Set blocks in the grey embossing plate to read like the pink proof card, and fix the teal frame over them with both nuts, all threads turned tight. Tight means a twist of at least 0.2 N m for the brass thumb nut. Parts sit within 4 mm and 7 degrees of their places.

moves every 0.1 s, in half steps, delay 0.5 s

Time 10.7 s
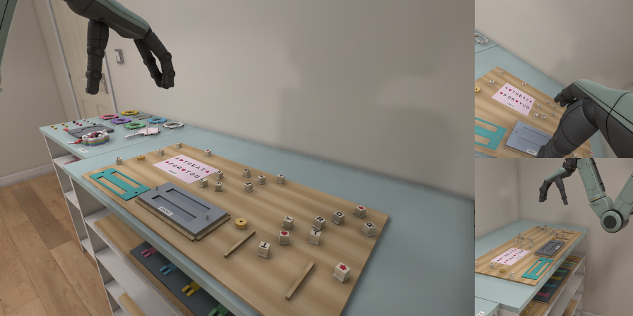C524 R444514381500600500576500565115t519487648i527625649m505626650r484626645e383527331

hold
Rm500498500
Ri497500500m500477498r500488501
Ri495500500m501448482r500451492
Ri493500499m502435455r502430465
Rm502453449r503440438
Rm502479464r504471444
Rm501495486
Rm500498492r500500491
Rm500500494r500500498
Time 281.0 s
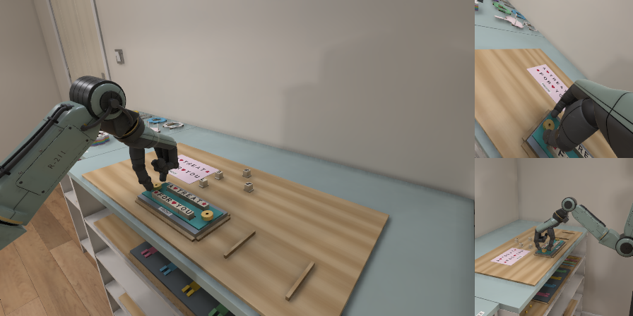C524 R446577391500600500542500591016t519531649i520581650m508552589r487548580e392563303

Ri501493500
Ri501492500
Rt500502500i500495499
Rt502517496i503483494m500500498r500500498
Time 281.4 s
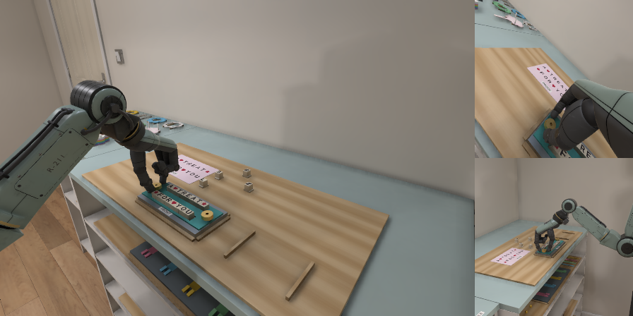C524 R446578392500600501542499591012t519534649i521577651m508552590r487548580e392563303

Rt503531489i506470486m500499496r500500496
R498506498498502500500t505541483i508460479
R498504498498518500500i508461480m500500496r500500496
R498504498498536502500i508461480m500500496r500500497
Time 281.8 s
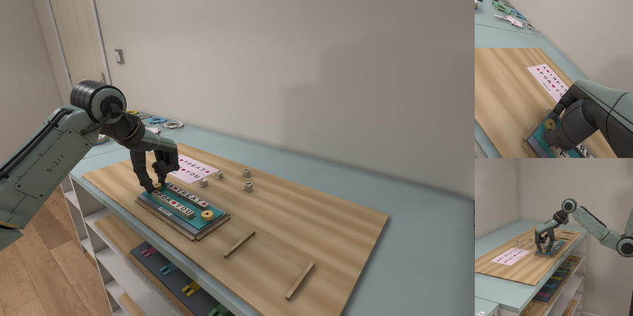C524 R446577392500600501542499591012t519532649i521573652m508552590r487548580e392563303

R498504498498544502500m500500496r500500497
R500504496498544500500m500500496r500501497
R500504496500544500500
R500504496500546500500t512539484m500500496r500501497
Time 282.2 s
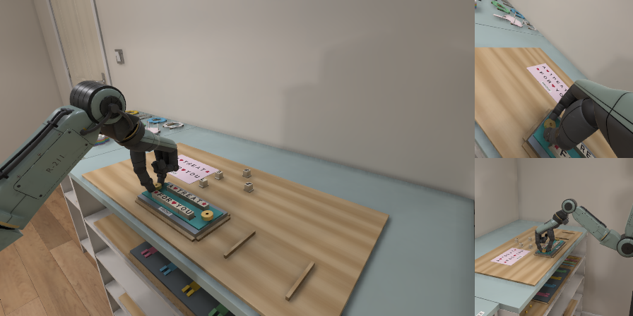C524 R446578392500600501548499588007t519535648i521571650m508552585r487549576e391563302

R502504494498546500500t515538484r500501497
R502504494498544500500
R500504494498528500500t519538484m500501498r500501498
R500504492t522538484r500501498
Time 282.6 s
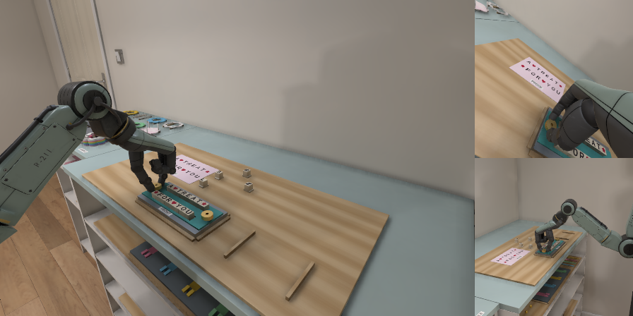C524 R445578392500600501573499568006t512537648i522571650m508552581r487549572e389563303

R502504492498504500500
Rt524538484m500501499
R500504492498506500500
R500504492498518500500t526538484
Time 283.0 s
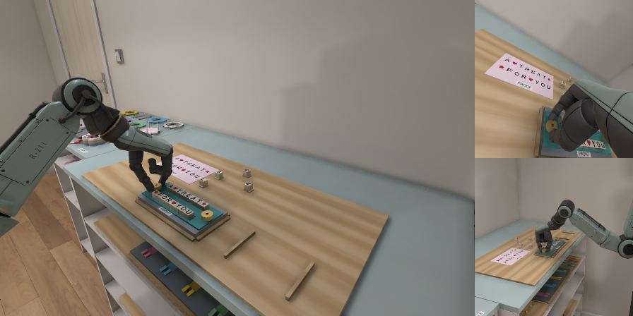C524 R445578392500600501589499545004t506538646i523570650m508552577r487551569e389562305

R500504492498534500500
R500504492498542500500t528538483
R500504492498540500500
R500506492500526500500t529538483
R500508490t515534487
